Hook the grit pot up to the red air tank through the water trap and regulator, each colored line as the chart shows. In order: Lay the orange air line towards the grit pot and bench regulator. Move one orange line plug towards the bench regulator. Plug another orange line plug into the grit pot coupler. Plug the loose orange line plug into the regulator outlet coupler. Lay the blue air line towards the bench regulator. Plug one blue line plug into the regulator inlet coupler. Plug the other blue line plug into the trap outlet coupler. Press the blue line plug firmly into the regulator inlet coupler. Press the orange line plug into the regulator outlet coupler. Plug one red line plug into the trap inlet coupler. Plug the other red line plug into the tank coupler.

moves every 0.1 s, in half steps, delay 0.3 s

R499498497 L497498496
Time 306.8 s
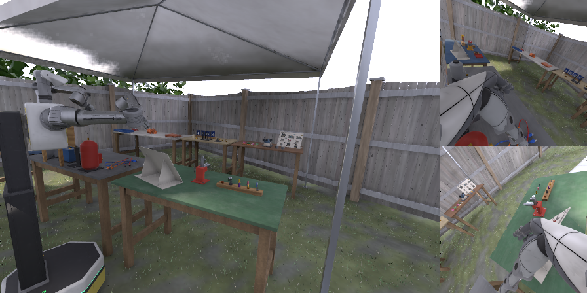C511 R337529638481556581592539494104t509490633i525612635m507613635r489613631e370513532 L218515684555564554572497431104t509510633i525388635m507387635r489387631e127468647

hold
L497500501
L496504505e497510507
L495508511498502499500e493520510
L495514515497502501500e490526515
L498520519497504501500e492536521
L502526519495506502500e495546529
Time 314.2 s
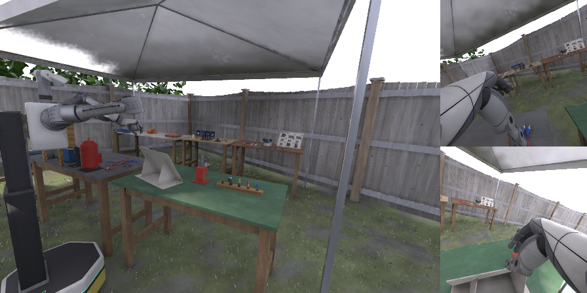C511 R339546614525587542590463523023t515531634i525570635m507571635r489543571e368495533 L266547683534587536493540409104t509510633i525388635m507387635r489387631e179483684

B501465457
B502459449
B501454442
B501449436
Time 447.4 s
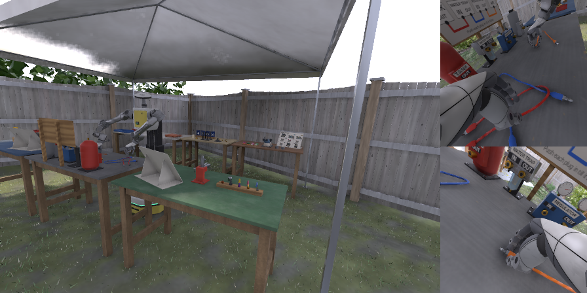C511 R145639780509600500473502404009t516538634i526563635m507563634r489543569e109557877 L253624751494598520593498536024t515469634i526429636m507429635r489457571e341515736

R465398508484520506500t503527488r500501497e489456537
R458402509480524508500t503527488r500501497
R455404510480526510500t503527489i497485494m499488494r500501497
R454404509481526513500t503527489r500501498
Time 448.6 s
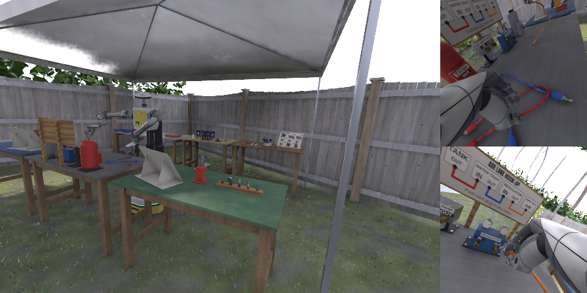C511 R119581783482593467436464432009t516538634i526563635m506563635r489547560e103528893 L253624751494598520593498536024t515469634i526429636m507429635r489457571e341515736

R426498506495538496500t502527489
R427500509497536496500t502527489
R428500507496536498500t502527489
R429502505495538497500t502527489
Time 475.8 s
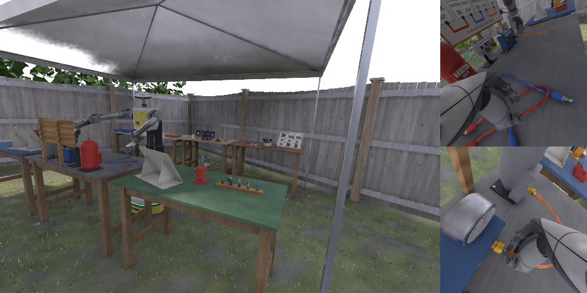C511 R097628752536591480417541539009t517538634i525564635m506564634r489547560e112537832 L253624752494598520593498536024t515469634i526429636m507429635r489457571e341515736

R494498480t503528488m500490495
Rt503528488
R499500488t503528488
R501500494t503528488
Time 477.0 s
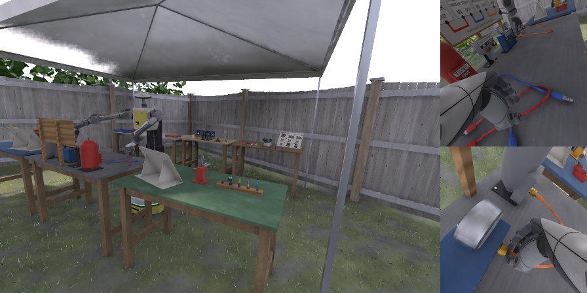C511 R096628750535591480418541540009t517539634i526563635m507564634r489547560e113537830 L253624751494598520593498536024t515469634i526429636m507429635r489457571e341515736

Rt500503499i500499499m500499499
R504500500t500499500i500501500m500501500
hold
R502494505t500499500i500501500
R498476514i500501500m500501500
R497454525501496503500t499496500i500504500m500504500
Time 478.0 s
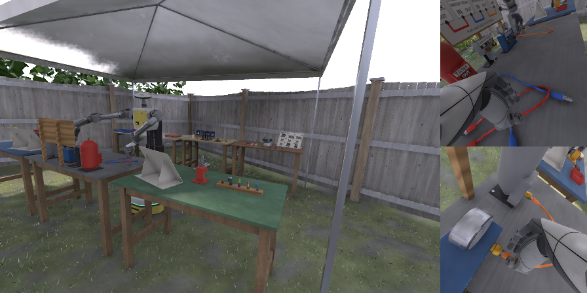C511 R095621753534592481416539538017t516535634i526568635m507569634r489547560e110534833 L253624751494598520593498536024t515469634i526429636m507429635r489457571e341515736

R543468499500472527500t500499500r500499505
R546472498499472526500r500498504
R545472499495472524500
R543472503495472524500
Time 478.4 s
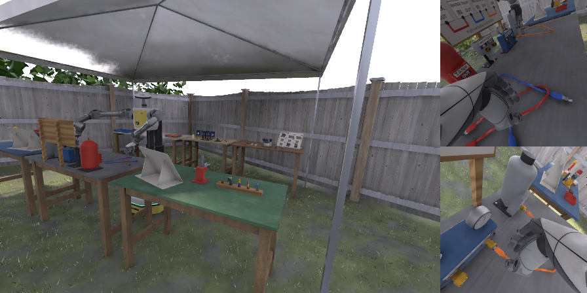C511 R101610756521597486405524522023t515531634i526570635m507571635r489545568e107523838 L254624752494598520593498536024t515469634i526429636m507429635r489457571e341515736

R543472503493472523500
R544474501491472522500
R544476501491472522500
R541476502490472522500
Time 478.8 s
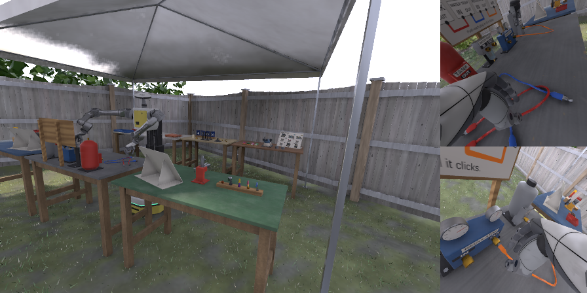C511 R110604755505599485400506501023t515531634i526570635m507571635r489543571e107518838 L253624751494598520593498536024t515469634i526429636m507429635r489457571e341515736

R541476502488470521500
R541478502489468519500
R542482500492468516500
R544486497496468513500
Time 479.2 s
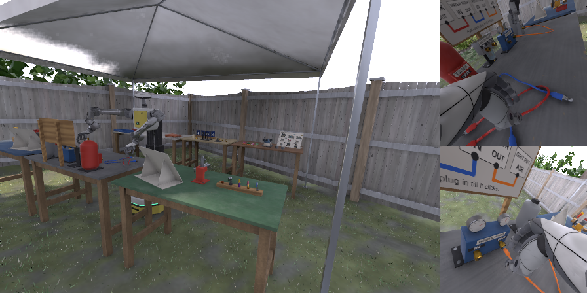C511 R118599755493597477403488480023t515531634i526570635m507571635r489543571e107515839 L254624751494598520593498536024t515469634i526429636m507429635r489457571e341515736

R546490493498466513500
R547494489502464510500
R547496489503462508500
R547496489505462507500
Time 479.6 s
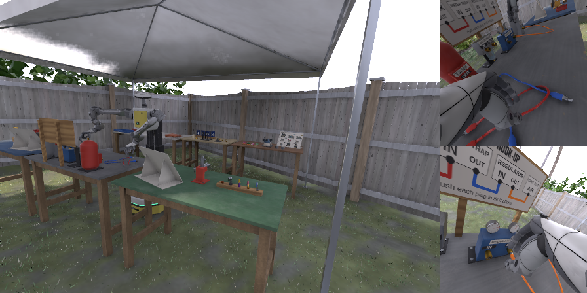C511 R127596754488595470413475458023t515531634i526570635m507571635r489543571e107513839 L254624751494598520593498536024t515469634i526429636m507429635r489457571e341515736

R547498489505464507500
R547498489505464507500
R548498488505464509500e509488482
R548498488503464508500
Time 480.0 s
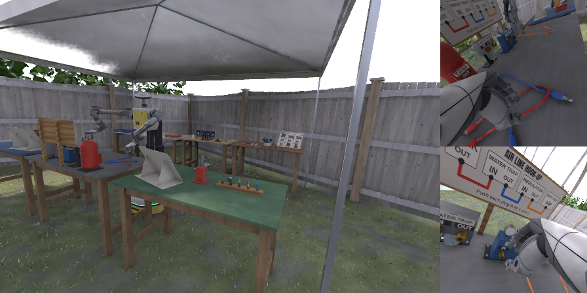C511 R137595751490595470430472435023t515531634i526570635m507571635r489543571e107511838 L254624751494598520593498536024t515469634i526429636m507429635r489457571e341515736

R547498489503464508500
R545498489502462510500
R545498489500464509500
R547498489500464509500
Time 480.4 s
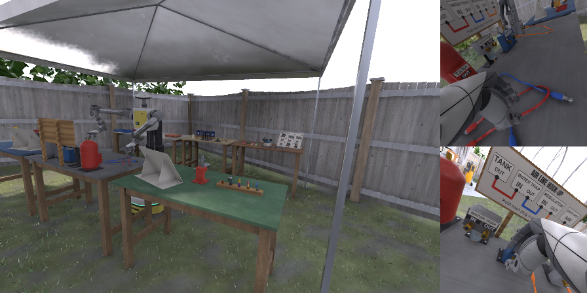C511 R148595748492595471452470418023t515531634i526570635m507571635r489543571e109509835 L254624751494598520593498536024t515469634i526429636m507429635r489457571e341515736

R547498489500462509500
R547500489500462509500
R547500489498464508500e510488478
R545500489498464508500e510496480
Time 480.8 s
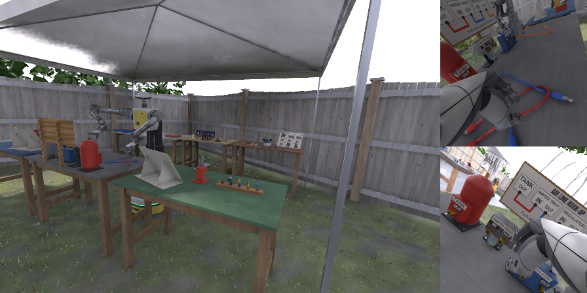C511 R158595745492595470479469407023t515531634i526570635m507571635r489543571e110507832 L254624751494598520593498536024t515469634i526429636m507429635r489457571e341515736

R545504486500462504500e506512487
R542514487502462501500e500522496
R538518485505464498500e503522490
R535526483511464496500e511514477
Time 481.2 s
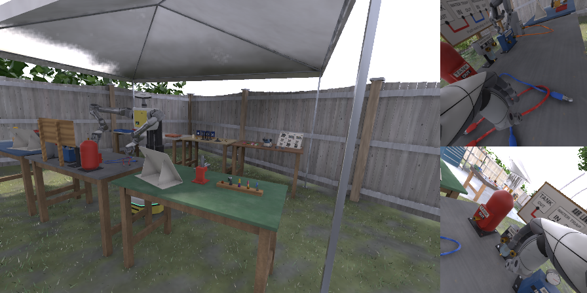C511 R168596742495594468507468406023t515531634i526570635m507571635r489543571e112506828 L254624751494598520593498535024t515469634i526429636m507429635r489457571e341515736

R534532481515466492500e525496457
R531532477516466490500e550464429
R531532477515466492500e577438404
R529534476517468493500
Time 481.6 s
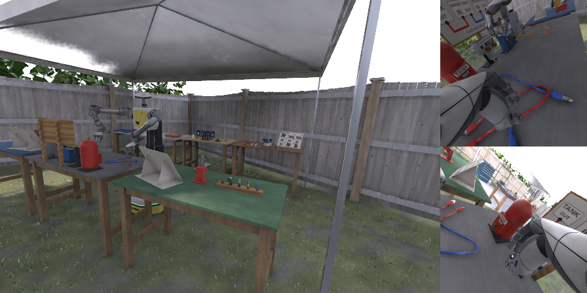C511 R176601738504596473533474409023t515531634i526570635m507571635r489543571e113509825 L254624751494598520593498536024t515469634i526429636m507429635r489457571e341515736

R529532476520470496500
R529534476519468498500
R530534479519468498500
R532536480520468501500
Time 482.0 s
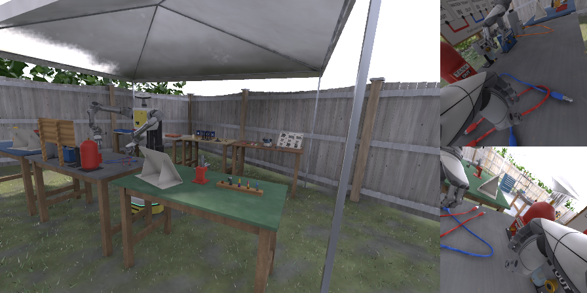C511 R184609734515598488553482417023t515531634i526570635m507571635r489543571e127499807 L254624751494598520593498536024t515469634i526429636m507429635r489457571e341515736

R532536480521468503500
R532536480519470502500
R530532483517474502500
R523526489513480502500
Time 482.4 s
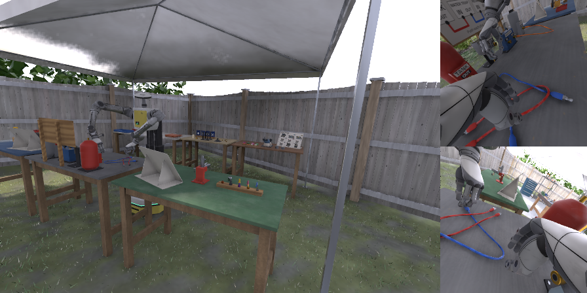C511 R190617729516599506572493431023t515531634i526570635m507571635r489543571e152497789 L254624751494598520593498536024t515469634i526429636m507429635r489457571e341515736

R514516494507486503500
R507510499504492502500
R504504500
hold
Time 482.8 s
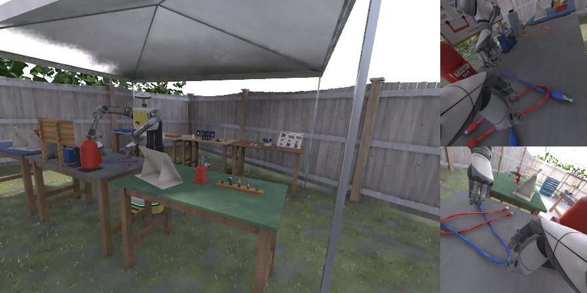C511 R196624725513597520583501445023t515531634i526570635m507571635r489543571e168507780 L254624751494598520593498536024t515469634i526429636m507429635r489457571e341515736

hold
R500498504500500500500
hold
R500504504500498500500 L497504505
R503516508497494501500 L494518508502498501500
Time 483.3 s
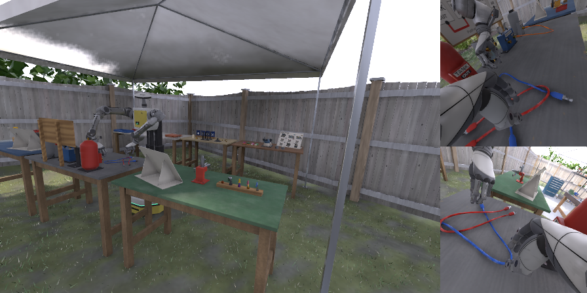C511 R197625725512597522584502446023t515531634i526570635m507571635r489543571e171510779 L254624751494598520593498536024t515469634i526429636m507429635r489457571e341515736

R505532513497490501500 L490532511
R507542519497490501500 L489540513
R507546519496492503500 L491546514
R504546515496494503500 L493548514500500500500
R504542515497496501500 L493542514
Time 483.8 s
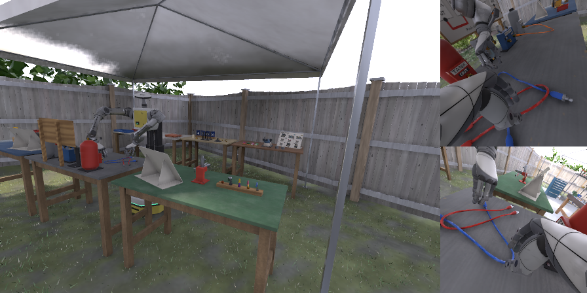C511 R197629726510597522587502450023t515531634i526570635m507571635r489543571e171513779 L253628752494598521593498536024t515469634i526429636m507429635r489457571e341520736

R503530512 L497530510
R501516507 L498516508
R500508504 L498506504
L498502504
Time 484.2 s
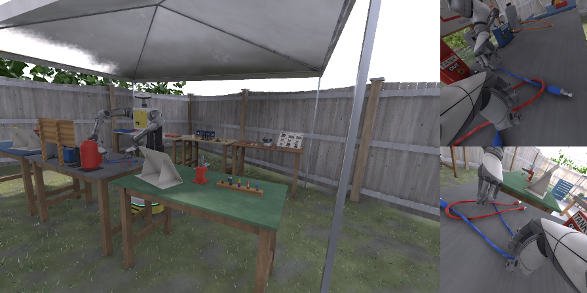C511 R199639729508598520589502454023t515531634i526570635m507571635r489543571e172521779 L251638754494597522593498536024t515469634i526429636m507429635r489457571e340530736

hold
hold
hold
hold
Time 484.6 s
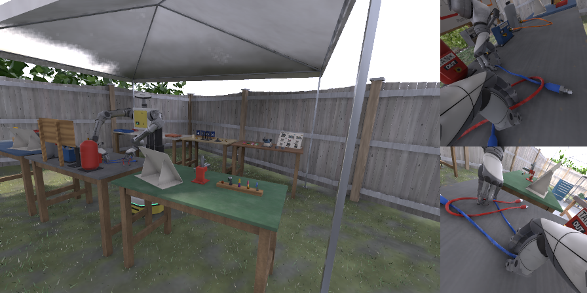C511 R199641730508598520589502454023t515531634i526570635m507570635r489543571e172524779 L251641755494597522593498536024t515469634i526429636m507429635r489457571e340533737

Rm500501501
L498498504
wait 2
R500502504494500504500 Li500502500m500501500
R499502506488500507500t500503501i500497501m500497501 Lt501496500i500505500m500504500
R499502506486500506500t501504501i500496501m500496501 Li500506500m500505500
R497502505488500506500t501504500i500495500 Lt501496500i500506500m500505500
R497502505494500504500t501506499i499493499m500495500 Lt501496500i500506500m500505500
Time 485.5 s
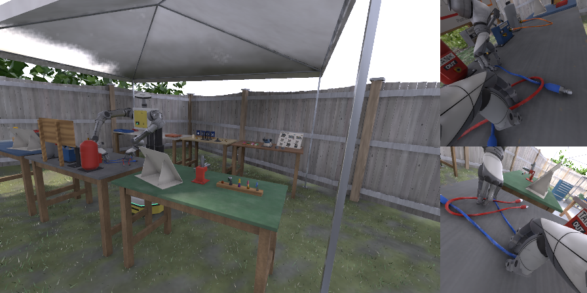C511 R199641730507598518589502454023t515531634i526570635m507570635r489543571e172523779 L251641755494597522593498536024t515469634i526430636m507429635r489457571e340533737

Rt501506500i500493500m500495501 Li500506500m500505500
Rt501504500i500495500m500495500 Lt501496500i500506499m500505500
Rt501503500i500495500m500496500 Lt501496500i500507499m500505500
Rt501505500i499493499m500495500 Li500506500m500505500
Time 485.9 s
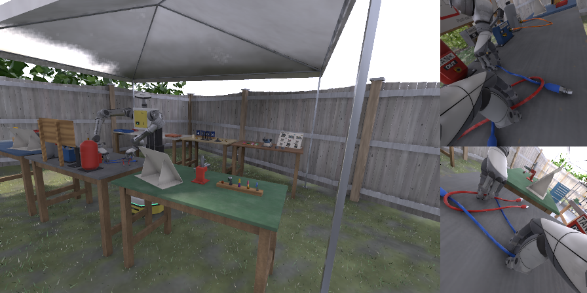C511 R199642730503599510589502454013t516536634i526564636m507566635r489543571e170519779 L251641755494597522593498536012t516464634i526437636m507435635r489457571e340533737

L498496504t501496500i499506500m500505500
R498492504t500503499i499492498m500495500 L501482503t501494500i499506499m500505500
R497484505t500502499i499497499m500494500 L502464501t501497499i499503499m500506499
R498476504m499493499 L504450500t501492498i499505498m500503498
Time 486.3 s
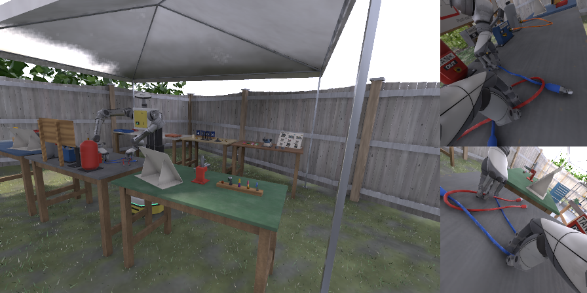C511 R199642730503599510589502454006t516538635i526560636m507560635r489543571e170519779 L251641755494597522593498536004t516462635i527443636m507442635r489457571e340533737

R498474504m499493499 L506442501t502484495i497510497m499507496r500499498
R498474504t502513497i499493498m499495497 L509438500t503477492i496513495m499510494r500500497
R499478502t502521494i498489497m499493495r500500497 L507438499t503475491i495514495m499512494r500500497
R499488502t503527490i497487495m499490493 L506442501t503476491r500500497
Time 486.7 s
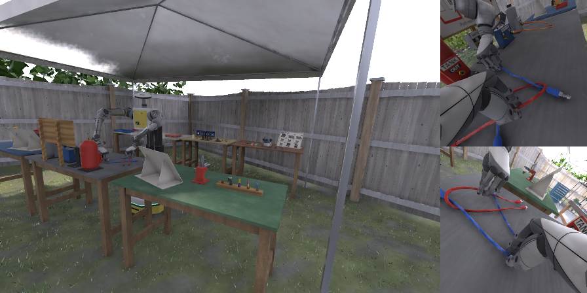C511 R199639730503599510589502454005t516536636i526558636m507557637r489543571e170516779 L251634755493597521593498536003t516463635i527444636m507444636r489457571e341528736

Rt503526491i497487495r500500497 L505446503t503477492m498510495r500500497
Rt503526491m499488494r500500497 L504458502t503476491r500500497
Rt503526491r500500497 L501472503t503476491r500499497
Rt503526491r500500497 L499484502t503476491r500499497
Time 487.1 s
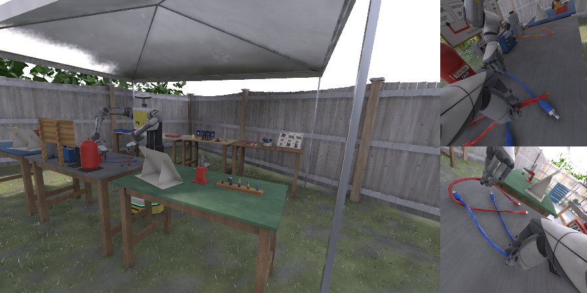C511 R199635730503599510589502454004t516536636i526556636m507557636r489543569e170513780 L253621754493598521593498536000t517461635i526446636m509446635r489456568e343515737

Rt503526491r500501497 L500492504t503476491r500499497
Rt503526491r500501497 L500496504t503476491r500499497
Rt503526491r500501497 Lt503476491
Rt503526491r500501498 L498498504t503476491r500499499
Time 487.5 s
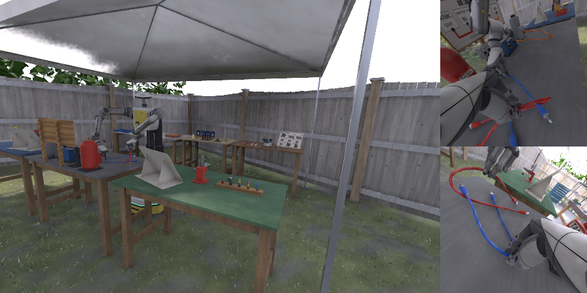C511 R199635730503599510589502454003t516537636i527555636m508557636r489543565e170513780 L254615753493597521593498536000t517461635i525446636m508446636r489456564e344508737

Rt503526491 Lt503476491r500499499
Rt503526491r500502499 Lt503476491
Rt503526491 Lt503476491
R496498503t503526491 Lt503476491
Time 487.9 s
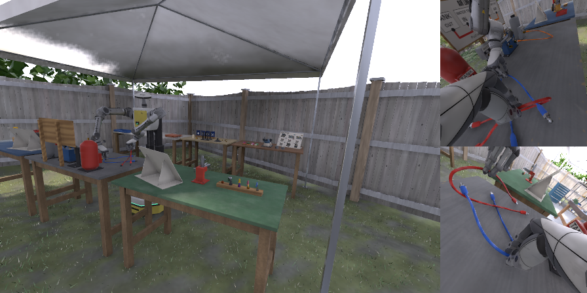C511 R199635730503599510589502454003t516537636i527555636m508557636r489545561e170513780 L254615753493597522593498536000t517461635i525446636m508446636r489454561e344508737

R496498505t503526491 Lt503476491
Rt503526491 Lt503476491
Rt503526491 Lt503476491
Rt503526491 Lt503476491
R499496502499498502500t503526491 Lt503476491
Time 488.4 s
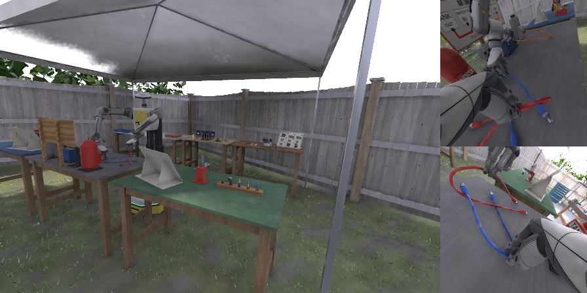C511 R199635730503599510589502454003t516537636i527555636m508557636r489547560e169513780 L254615753494597522593498536000t517461635i525446636m508446636r489454560e344508737

R494488504497502501500t503526491 L501496503t503476491
R488474507495506502500t503526491 L506494501t503476491
R478464509494510504500t503526491 L509494500t503476491
R470462512496514503500t503526491 L509494500t503476491
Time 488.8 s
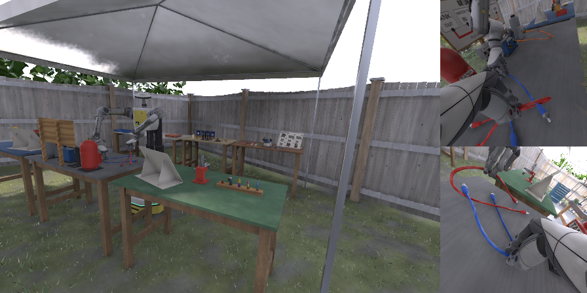C511 R198635730502599510589502455003t516537636i527555636m508557636r489547560e170512780 L254615753494597522593498536000t517461635i525446636m508446636r489454560e344508737

R462468515496516503500t503526491 L509494500t503476491
R457478515497518501500t503526491 L509494500t503476491
R455486516497518501500t503526491 L507494499t503476491
R452492517500518500500t503526491 L509494500t503476491
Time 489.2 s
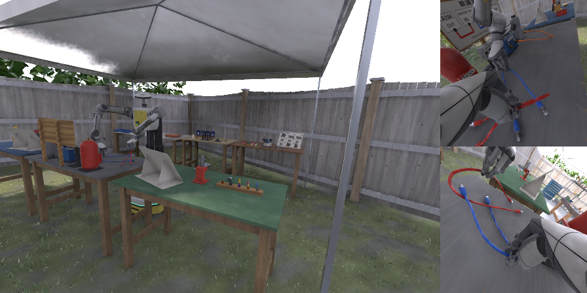C511 R193628731501600506584502447003t516537635i527555636m508557636r489547560e165504782 L256614752493597522593498536000t517461635i525446636m508446636r489454560e344506738

R454496518500516500500t503526491 L507494499t503476491
R453498519500516500500t503526491 L504496502t503476491
R455498520503518499500t503526491 Lt503476491
R455500520504518497500t503526491 Lt503476491
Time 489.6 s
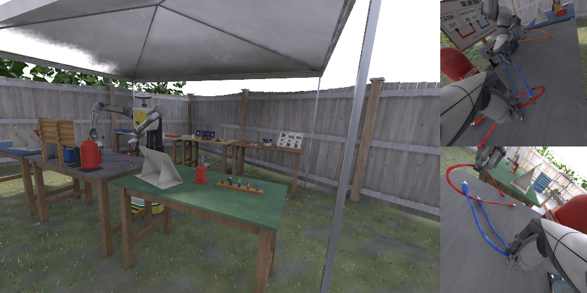C511 R183625734501600505576502435003t516537635i527555636m508557637r489547560e156500786 L258613752493597522593498536000t517461635i525446636m508446636r489454560e345503738

R456504521502516496500t503526491 Lt503476491
R456506523502516496500t503526491 Lt503476491
R457508524504518497500t503526491 Lt503476491
R457508524504518497500t503526491 Lt503476491
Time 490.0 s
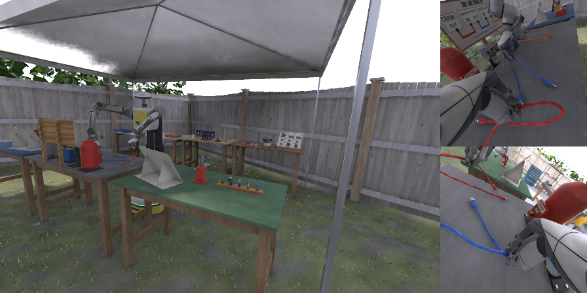C511 R174626738503600506567502426003t516537635i527555636m508557637r489547560e148499790 L259613751493597522593498536000t517461635i525446636m508446636r489454560e345502738

R463508522502516496500t503526491 Lt503476491
R472506517502512496500t503526490 Lt503476491
R481504513502506496500t503526490 Lt503476491
R490500506501502498500t503526490 Lt503476491
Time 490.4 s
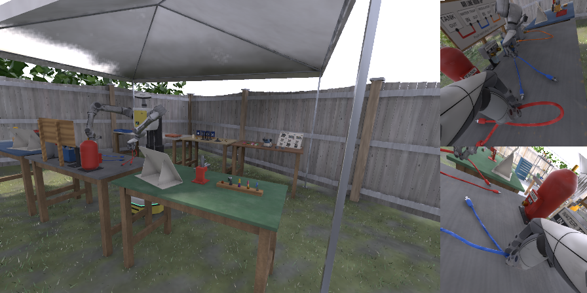C511 R165628743506600507557502418003t516537635i527555636m508557637r489547560e140500795 L259613751494597522593498536000t517461635i525446636m508446636r489454560e345502738

R496498503500502500500t503526491 Lt503476491
Rt503526491 Lt503476491
R501498503t503526491 Lt503476491
Rt503526491 Lt503476491
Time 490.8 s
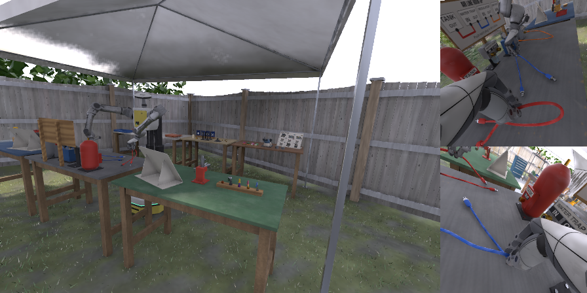C511 R161629744509599508553502416003t516537635i527555636m508557637r489547560e137502798 L258613751494597522593498536000t517461635i525446636m508446636r489454560e345502738

Rt503526491 Lt503476491
Rt503526491 Lt503476491
R497498505t503526491 L498502504t503476491
R493502519500506500500t503526491 L497518507498502499500t503476491
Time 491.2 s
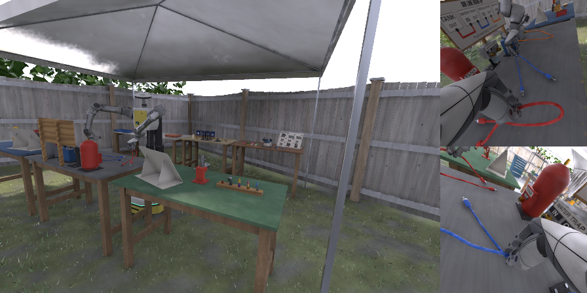C511 R162629744509599508553502415003t516537635i527555636m508557637r489547560e137502798 L258613751494597522593498536000t517461635i525446636m508446636r489454560e345502738

R486506533501514498500t503526490 L494536508498504499500t503476491
R481508544501520498500t503526490 L492550512498506499500t503476491
R477510551501522498500t503526491 L489556513498506499500t503476491
R478512556502524496500t503526491 L489560513498506499500t503476491
R477512558502524496500t503526491 L491560514496506498500t503476491
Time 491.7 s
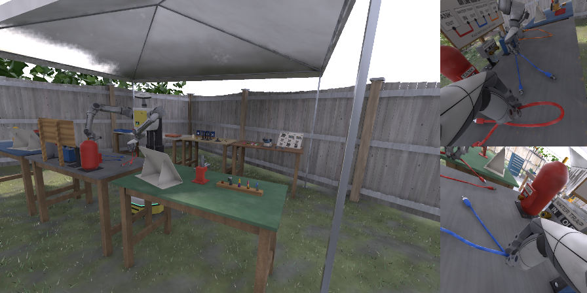C511 R160629748509599507549502413003t516537635i527555636m508557637r489547560e133502801 L258617752494598521594498535000t517461635i525446636m508446636r489454560e344506737

R478516556501524498500t503526490 L491560514496506500500t503476491
R478520556499522497500t503526490 L492558512497504501500t503476491
R482530551499520497500t503526490 L496544509497504501500t503476491
R483538545501518498500t503526491 L497528507t503476491
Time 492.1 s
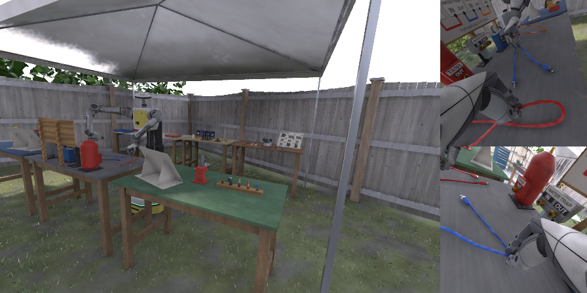C511 R155632758512599507533502406003t516537635i527555636m508557637r489547560e121506814 L256630754496598521595497530000t517461635i525446636m508446636r489454560e341519735

R489534532501514498500t503526491 L498516504t503476491
R495524520t503526491 L501508503500500500500t503476491
R497512510498504499500t503526491 Lt503476491
R499506506t503527491 Lt503476491
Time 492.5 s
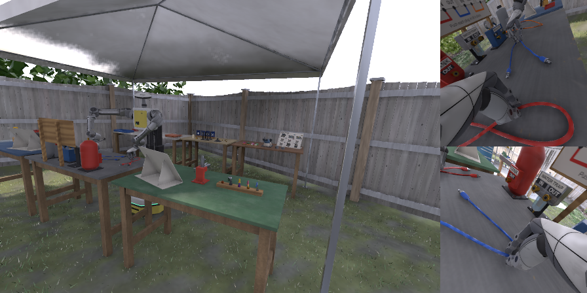C511 R151638769514599505518502402003t516537635i527555636m508557637r489547560e110517831 L255640756497598519596498527000t517461635i525446636m508446635r489454560e339529736

Rt503526491 L499498502t503476491
Rt503526491 Lt503476491
Rt503526491 Lt503476491
Rt503526491 Lt503476491
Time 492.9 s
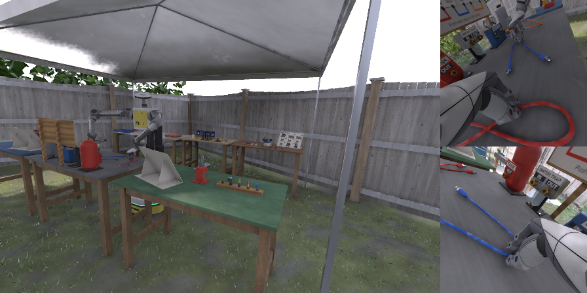C511 R150641771515599504514501401003t516537635i527555636m508558636r489547560e108522836 L255641756497598519596498527000t517461635i525446636m508446635r489454560e339530736

R499506506502500501500t503526491 Lt503477492m498509495
Rt502518494i497495498m498494496r500499502 Lt501485494i499505498m498503497r500501502
Rt500503497i499508499m499506498r500499506 Lt500499498i501490501m499491499r500501506
Rt499492499i499512499m500514500r500497510 Lt498509499i501482501m499483500r500500508
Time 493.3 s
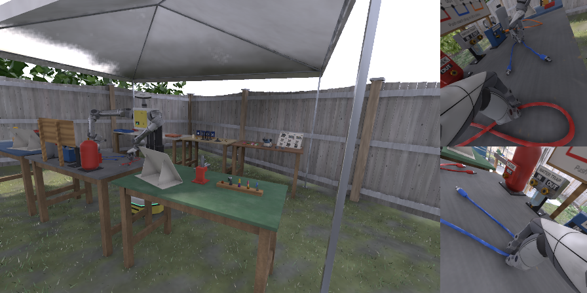C511 R150641771515599503514501401003t516537636i527555636m508558636r489547560e108522836 L254641756497598519596498527000t517461635i525446636m508446635r489454560e338530736

Rt498489499i500519500m500515500 Lt498511500i500482500m500483500r500500507
Rt498489500i499513500m500515501r500499505 Li499487499m500489501r500501505
Rt499496500i499506500m499513502 Lt499504500i499496499m500497500r500502503
Rm499510502
